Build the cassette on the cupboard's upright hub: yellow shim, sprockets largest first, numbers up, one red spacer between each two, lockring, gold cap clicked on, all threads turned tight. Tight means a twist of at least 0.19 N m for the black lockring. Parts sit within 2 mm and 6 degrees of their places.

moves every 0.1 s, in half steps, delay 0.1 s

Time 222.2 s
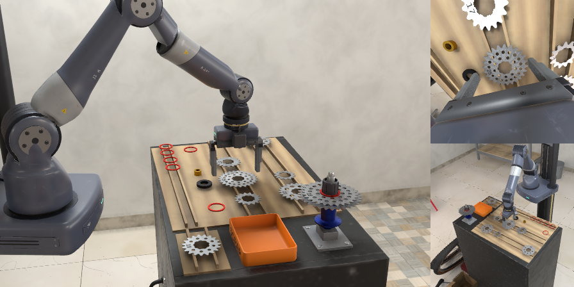C521 R512643576500600500598500520110e455528549

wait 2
R503506495
R509514492
R507520493
R503518495
R500510498
hold
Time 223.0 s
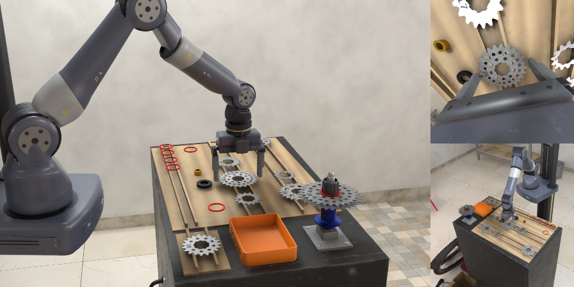C521 R513647575500600500598500520110e458531550

hold
R498498498500500500485
hold
hold
hold
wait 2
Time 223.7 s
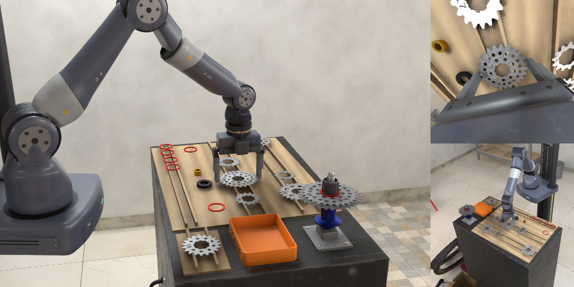C521 R513647576500600500598500520105e458531550

hold
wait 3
R499482496
R501464494
R509442482
R519428468500502500500
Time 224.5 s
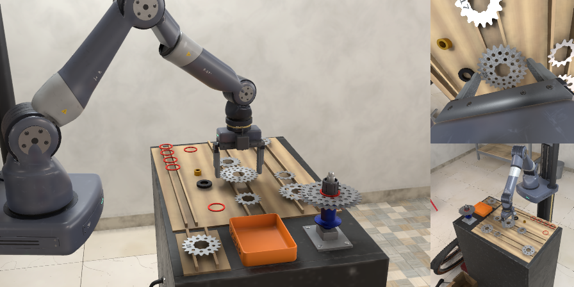C521 R514640574500600500598500520105e456528547

R533432447
R546444429
R553452420500502500500
R552454418
R552454418500502498500
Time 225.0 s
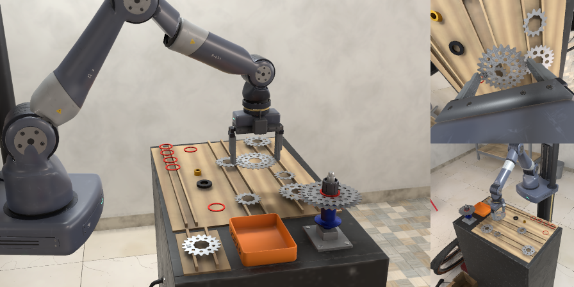C521 R526625556500600500598500519105e456525537

R553456420
R554456417
R552458416500502500500
R554462413
R554468415
